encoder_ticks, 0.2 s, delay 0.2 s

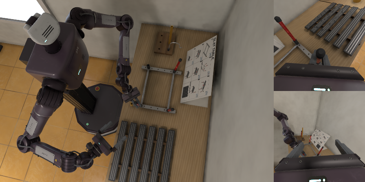R joints -40 45 51 121 -54 43 -150, 402 -302 422, 56 82 -7, 80 -52 30, 110. L joints 53 29 -100 104 -6 -45 -122, 447 -78 124, 55 -46 -70, -77 -60 -21, 15. Torso joints 881. Base. Camera 605 -428 1541, -13 30 -95, 98 21 -6
1595,2563,2631,3430,1429,2532,339,110,2647,2381,908,3227,1984,1536,665,15,881,0,0,2048

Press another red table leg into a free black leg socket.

1595,2562,2633,3431,1429,2532,340,110,2647,2380,913,3227,1972,1533,671,32,880,0,0,2048
